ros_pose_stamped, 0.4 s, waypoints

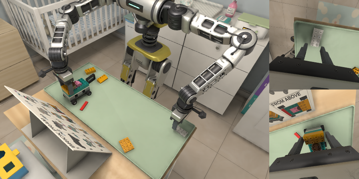R 539 -49 100, 0 0 -100, 3 -100 0, 76. L 257 467 40, 0 0 -100, 100 3 0, 44. Base. Camera 789 657 787, -52 -48 -71, -71 71 4
right_pose: {position: {x: 0.5386, y: -0.0492, z: 0.0995}, orientation: {x: -1.000, y: -0.016, z: -0.002, w: 0.001}}
right_gripper: {position: 0.0755}
left_pose: {position: {x: 0.2568, y: 0.4669, z: 0.0397}, orientation: {x: -0.698, y: -0.716, z: 0.000, w: 0.002}}
left_gripper: {position: 0.0437}
base: {forward: 0.0000, left: 0.0000, turn_left: 0.000}

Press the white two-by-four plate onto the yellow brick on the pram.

right_pose: {position: {x: 0.5145, y: -0.0559, z: 0.1396}, orientation: {x: -0.998, y: 0.055, z: -0.003, w: 0.001}}
left_pose: {position: {x: 0.2568, y: 0.4668, z: 0.0395}, orientation: {x: -0.698, y: -0.716, z: 0.000, w: 0.002}}
base: {forward: -0.0001, left: 0.0001, turn_left: 0.000}
